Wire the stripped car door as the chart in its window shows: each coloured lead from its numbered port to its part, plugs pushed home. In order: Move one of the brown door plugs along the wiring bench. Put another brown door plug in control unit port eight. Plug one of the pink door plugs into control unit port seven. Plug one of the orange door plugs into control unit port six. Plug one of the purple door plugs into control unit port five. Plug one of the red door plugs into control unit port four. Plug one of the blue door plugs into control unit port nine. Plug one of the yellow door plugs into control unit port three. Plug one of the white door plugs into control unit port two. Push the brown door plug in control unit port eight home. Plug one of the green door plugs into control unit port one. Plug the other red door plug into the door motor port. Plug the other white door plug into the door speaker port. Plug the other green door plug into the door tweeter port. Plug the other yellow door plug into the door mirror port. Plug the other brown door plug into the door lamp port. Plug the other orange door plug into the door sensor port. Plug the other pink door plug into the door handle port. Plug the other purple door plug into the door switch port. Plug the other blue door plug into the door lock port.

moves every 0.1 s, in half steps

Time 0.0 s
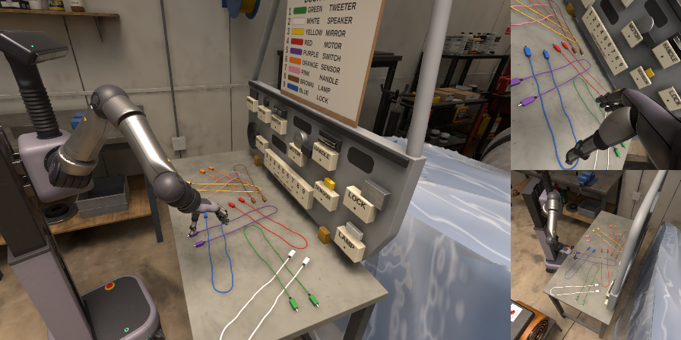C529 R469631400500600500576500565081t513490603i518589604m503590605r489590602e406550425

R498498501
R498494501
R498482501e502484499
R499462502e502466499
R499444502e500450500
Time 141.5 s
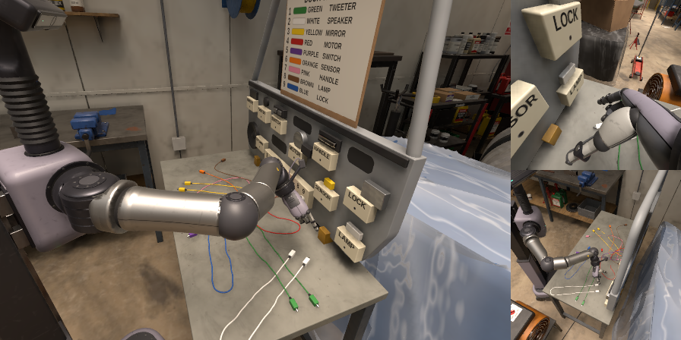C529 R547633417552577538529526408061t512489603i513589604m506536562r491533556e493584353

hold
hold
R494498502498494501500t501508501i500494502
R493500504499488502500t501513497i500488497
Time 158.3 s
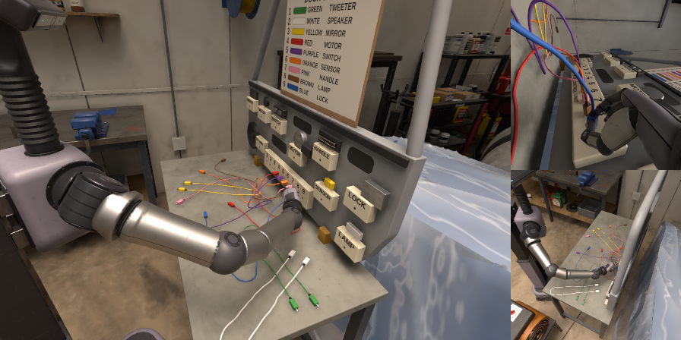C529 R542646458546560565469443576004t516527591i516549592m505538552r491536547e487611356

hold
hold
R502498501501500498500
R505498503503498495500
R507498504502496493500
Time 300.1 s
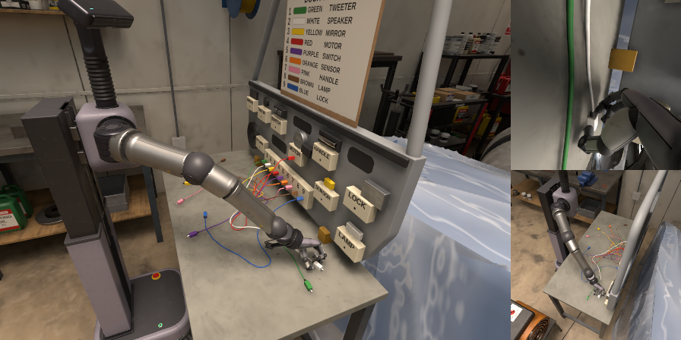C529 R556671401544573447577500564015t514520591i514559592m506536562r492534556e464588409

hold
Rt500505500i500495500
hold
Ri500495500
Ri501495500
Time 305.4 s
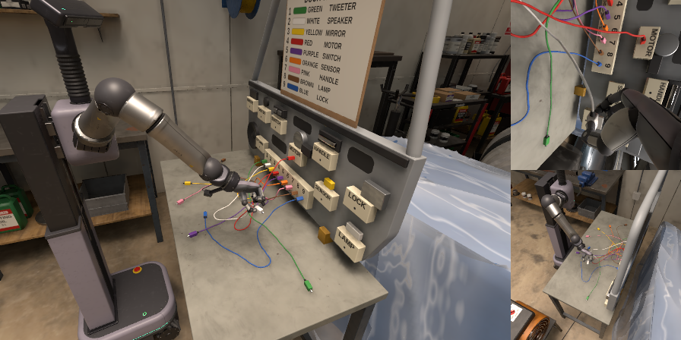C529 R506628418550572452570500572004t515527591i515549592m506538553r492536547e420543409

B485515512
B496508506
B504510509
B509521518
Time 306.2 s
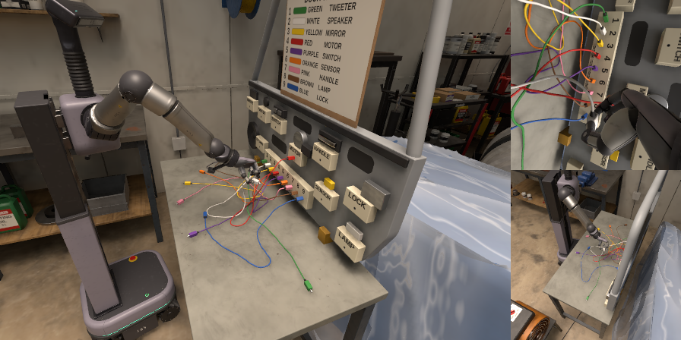C529 R504629466556573460559500581004t515527591i515549592m506538553r492536547e418542441

B519564552
B520564553
B520562552
B518558548
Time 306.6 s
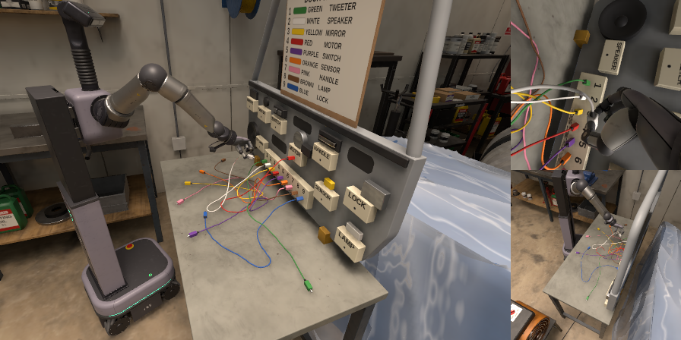C529 R497629518561573468546500589004t515527591i515549592m506538553r492536547e415543481

B516551542
B513542534
B510531526
B506519516
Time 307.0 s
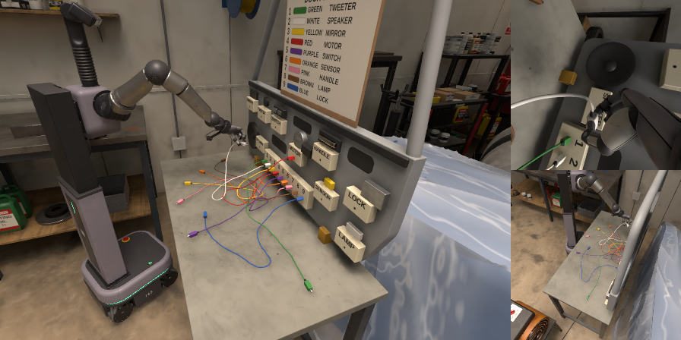C529 R488629550564572474538500593004t515527591i515549592m506538553r492536547e410543507

hold
hold
hold
hold
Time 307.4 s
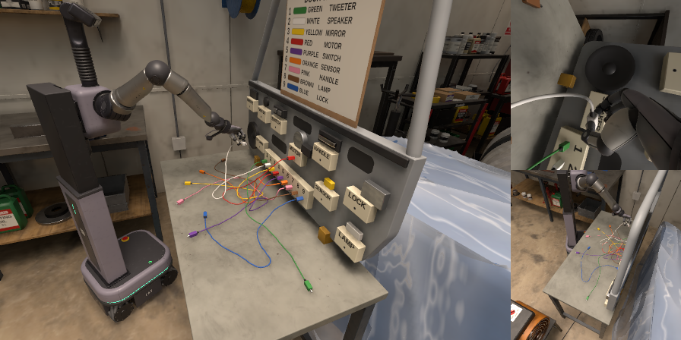C529 R488630550564573475537500593004t515527591i515549592m506538553r492536547e409543510

hold
hold
hold
hold
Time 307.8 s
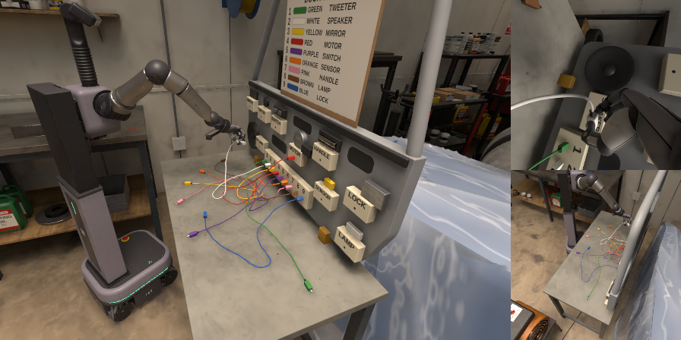C529 R488629550564573475537500593004t515527591i515549592m506538553r492536547e409543510

R498500501498496501500
R499500502494490502500
R499502502488480503500
R501504502485472504500
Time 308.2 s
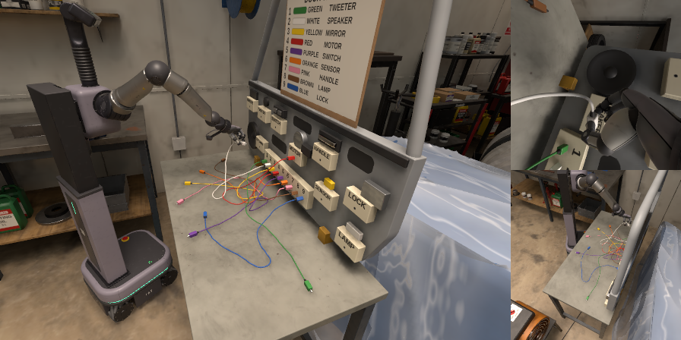C529 R488630551565572476531504595004t515527591i515549592m506538553r492536547e409543509

R502506501483466505500
R503508503481462505500
R503508503479460506500
R503508503478458504500
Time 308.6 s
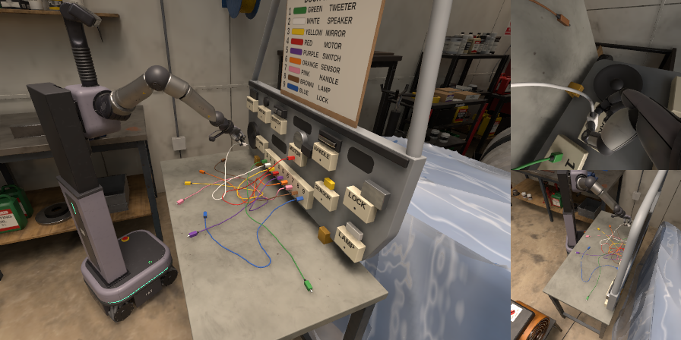C529 R488631551567572482509516598004t515527591i515549592m506538553r492536547e410547505

R501508504478458502500
R501510504477458500500
R501510504477458498500
R503510503479460497500t501522485i505478483r500501500
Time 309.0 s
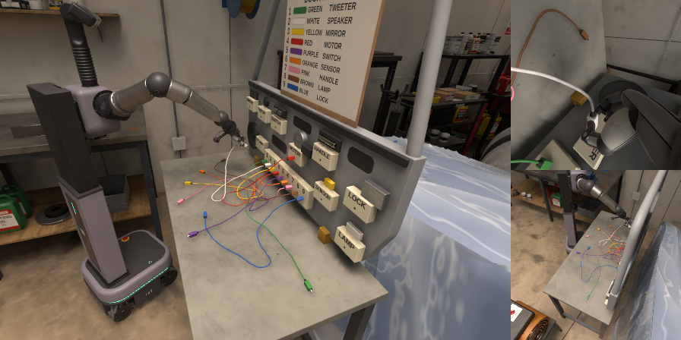C529 R489633552570570490485529595004t515527591i515549592m506538553r492536547e412552502

R503508503478462495500
R507508504480464495500
R515510510482468494500
R526514514486474495500
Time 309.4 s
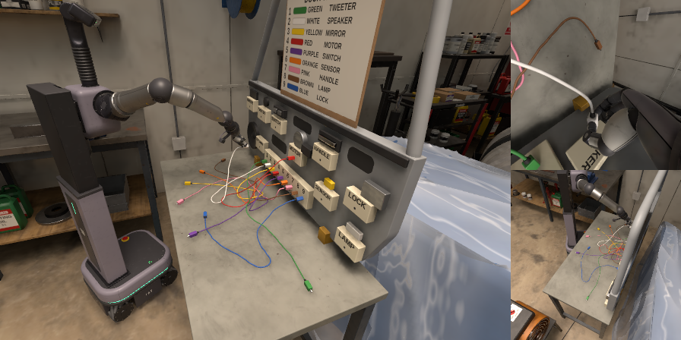C529 R491635553574568497467540586004t513527591i515549592m506538553r492537547e413557501

R540514518491484496500
R547516521
R544512519
R533508516
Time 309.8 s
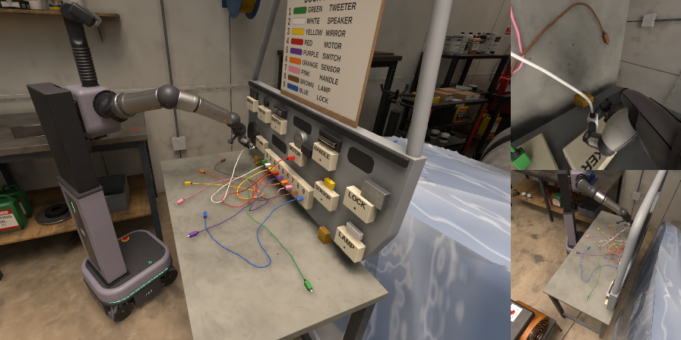C529 R499638556574567499463543583004t513527591i515549593m506538553r492537547e418564506

hold
hold
hold
R498498501
hold
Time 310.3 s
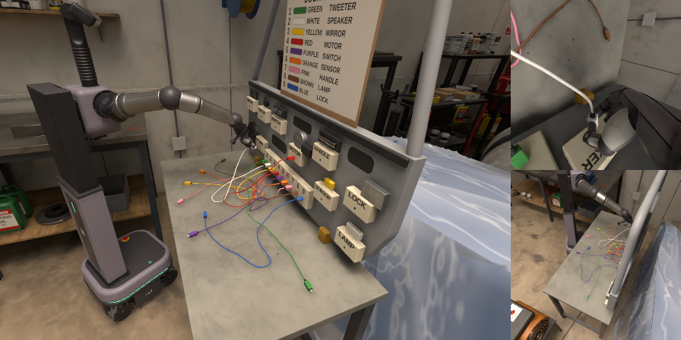C529 R500638557575567499463542583004t513528591i515549593m506538553r492537547e419566508

hold
hold
R499498504500506500500
R502498508500512500500
R504498509500512500500
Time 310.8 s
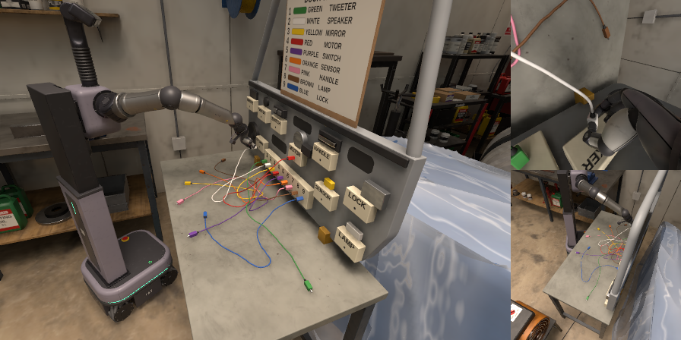C529 R501638557574567497466542584004t513528591i515549593m506538553r492537547e419565509

R506498509
R508498506
R510498506
R509498504
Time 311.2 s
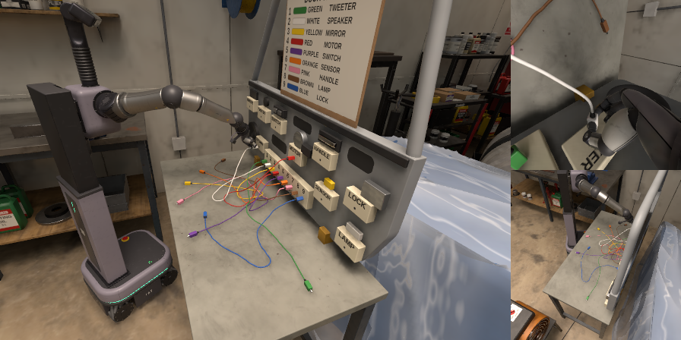C529 R502638558574567494468542585004t513527591i515549593m506538553r492537547e420565512

hold
R505498503
R503498503
Rt504521486i505478482
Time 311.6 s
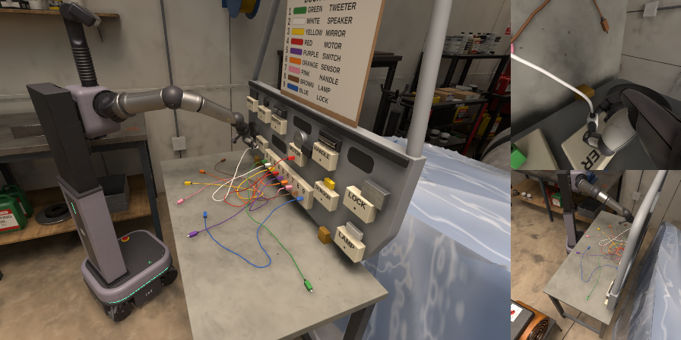C529 R503638558574567495468542585004t513527591i515549592m506538553r492537547e420566512

hold
hold
R507498502
R514498505
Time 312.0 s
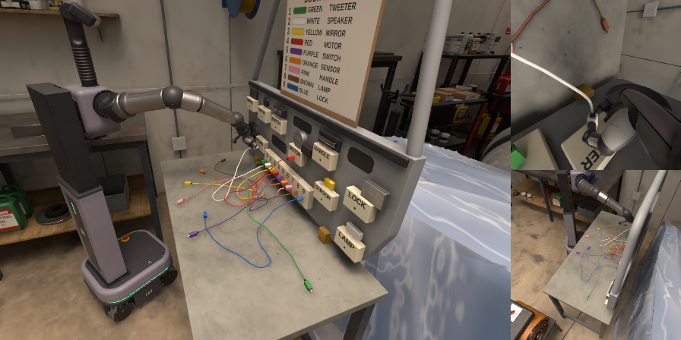C529 R503638559574567495468542585004t514527591i515549592m506538553r492537547e420566512

R518498506
R520498507
R525498508
R527498507
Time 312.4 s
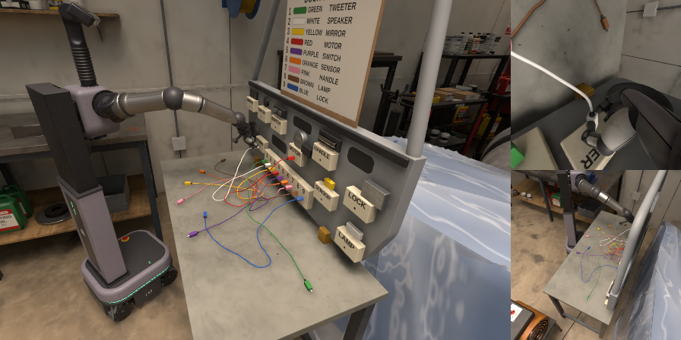C529 R504638559574567495468542585004t515527590i516549592m506538553r492537547e421568514

hold
R518498504
Rt502522486i504479484
hold
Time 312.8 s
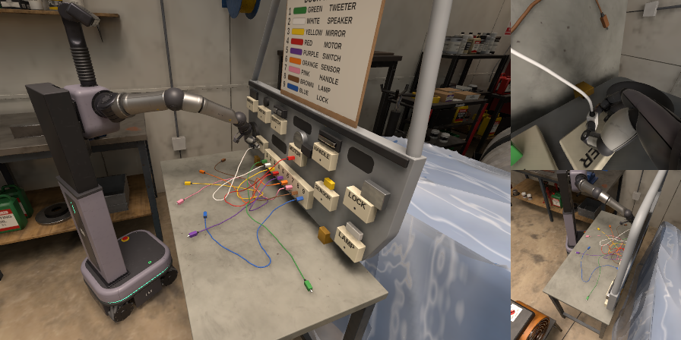C529 R505638560574567495468542585004t516527590i516549592m506538553r492537547e421569516

hold
R507498502t501512494i502488493
R498498501t499500500i500499500
R490492503500502500500t500498500i501501500
R482484503t499497500i500502500
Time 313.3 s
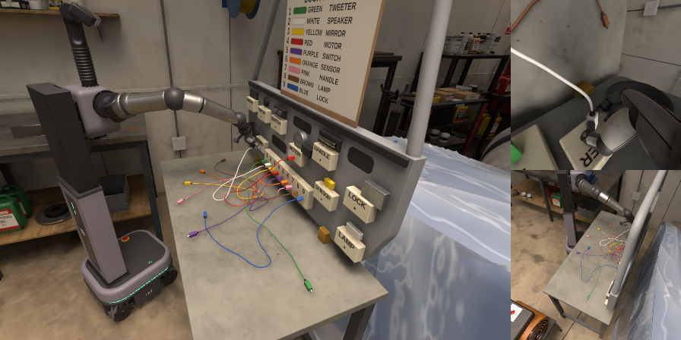C529 R505638560574567495468542585005t516526590i516550592m506538553r492537547e421568514

R465468501t500496501i500504500
R447454495t499493500i499509499m500499502r500499502
R432448487t499495500m500499505r500499504
R430452479t499498500i499505500r500499504
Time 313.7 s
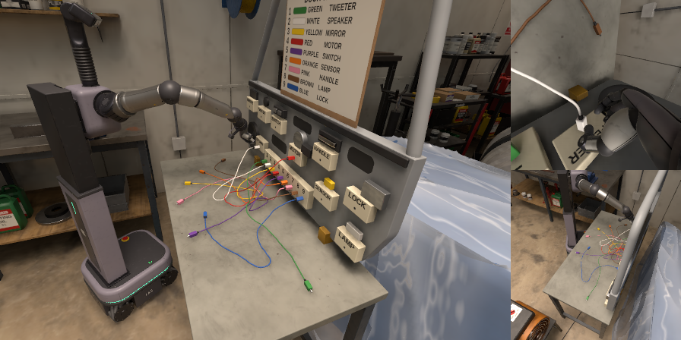C529 R499632559574567494468542585016t515519590i515558591m506537555r492536548e417559509

R441464478m500500505r500499505
R456474483m500500505r500499504
R473486491r500499504
hold
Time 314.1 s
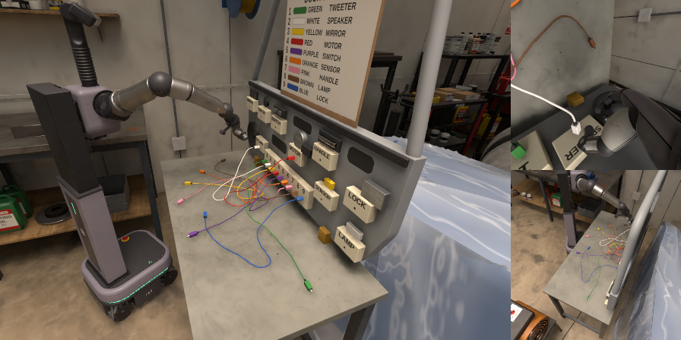C529 R490627556574567494468542585016t514520590i514559592m506537561r492534554e412552504

hold
hold
hold
Re501510489
Re502524477
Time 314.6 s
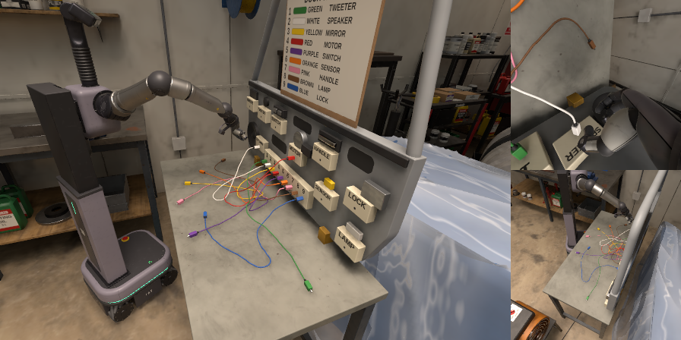C529 R490627556574567494468542585016t514520590i514559592m506537562r492534555e412552504

Re503538466
Re504548462
Re504556460
Re504564460
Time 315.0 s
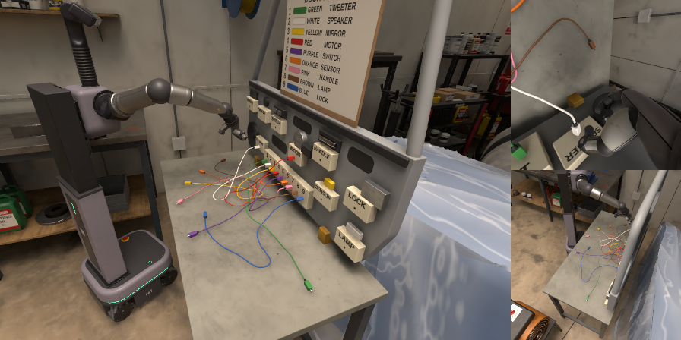C529 R490627556574567494468542585016t514520590i514559592m506537562r492534555e413558498

Re504572462
Re503578466
hold
hold
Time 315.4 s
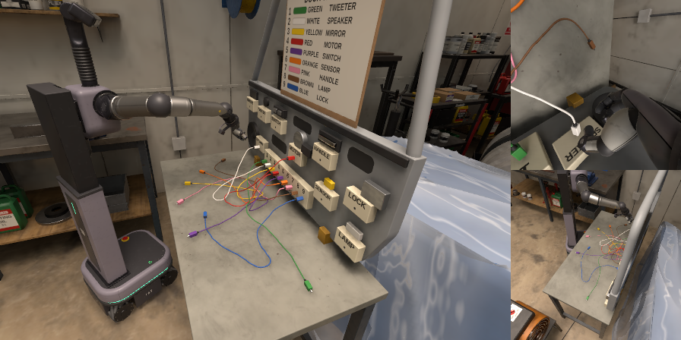C529 R490627556574567494468542585016t514520590i514559592m506537562r492534555e413570492

hold
hold
hold
hold
B500499499
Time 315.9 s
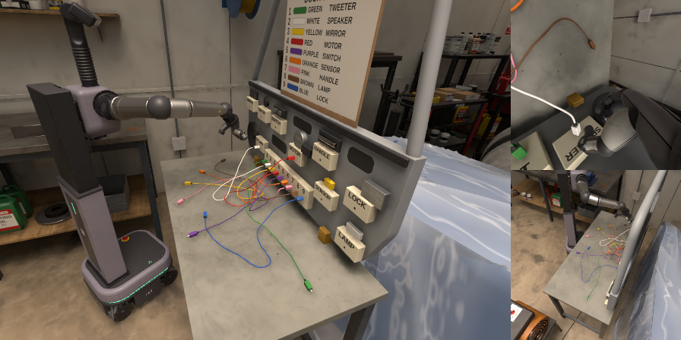C529 R490627556574567494468542585016t514520590i514559592m506537562r492534555e413571492

R498498501 B497493494
B493482485
B488470475
B484459466
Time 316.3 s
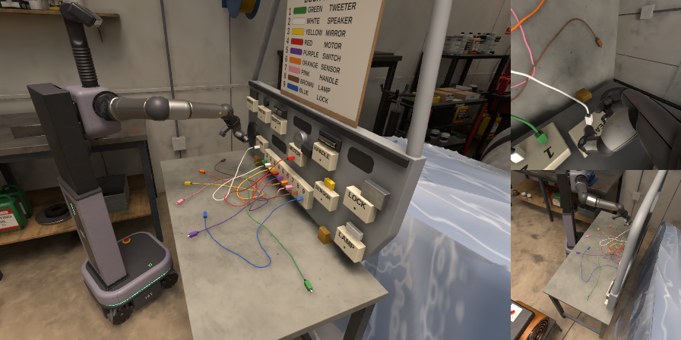C529 R494627544574567491472543586016t514520590i514559592m506537562r492534555e415571482

B480450459
B477444453
B475440448
B474438447
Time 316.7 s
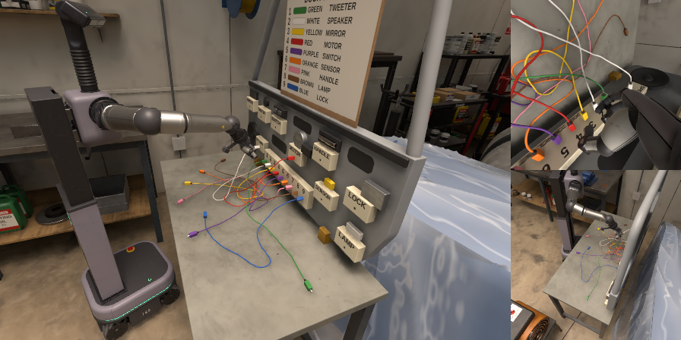C529 R505627497572567482483542589016t514520590i514559592m506537562r492534555e418571447

B475439448
B476442451
B478448455
B482455462
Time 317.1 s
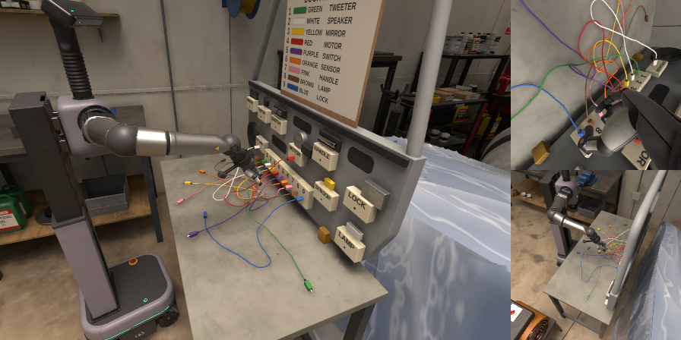C529 R509627446568567472496542591016t514520590i514559592m506537562r492534555e416571409

B486465470
B491477480
B496489490
B504493494
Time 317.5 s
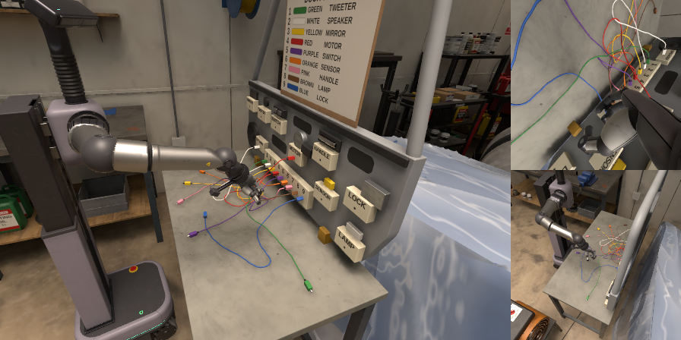C529 R508627424566567468502542591016t514520590i514559592m506537562r492534555e413571393

B514486490
B525474482
B534464475
B538459472
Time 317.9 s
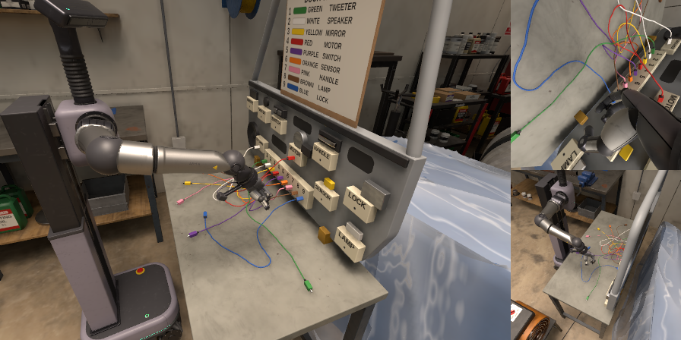C529 R517626413565567464506542590016t514520590i514559592m506537562r492534555e421571386

B537459472
B532465476
B523475482
B512487490
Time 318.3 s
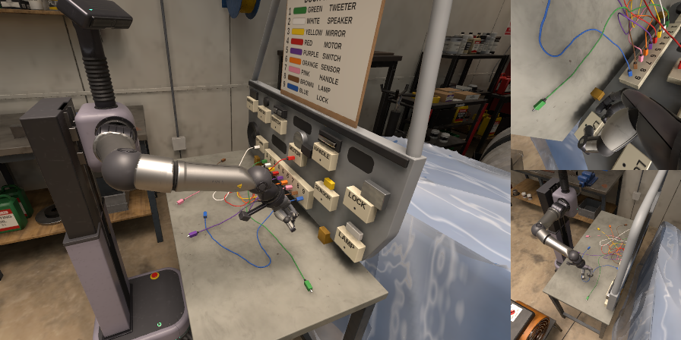C529 R533628393562568460512542590016t514520590i514559592m506537562r492534555e434571374

hold
hold
hold
hold
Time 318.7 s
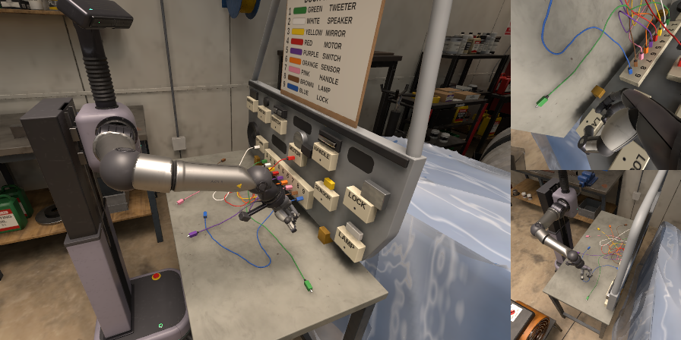C529 R532626393562567459513542590016t514520590i514559592m506537562r492534555e434571373

hold
hold
hold
R499502502502504499500
